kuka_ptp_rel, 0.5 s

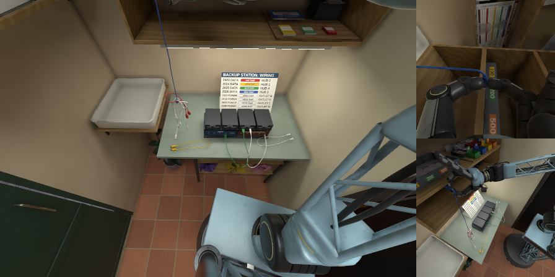R joints -14 7 21 98 -75 -39 67, 611 572 810, 30 95 -1, 0 1 100, 3, tips 0 -16 158, 30 126 156, 0 11 159, -30 125 157. Torso joints 598. Base. Camera 8 224 896, 53 16 -83, 28 -96 0

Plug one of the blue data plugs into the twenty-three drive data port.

PTP_REL {A1 -0.27, A2 0.42, A3 0.14, A4 -0.52, A5 -0.07, A6 0.44, A7 0.00}
GRIP(0.0)
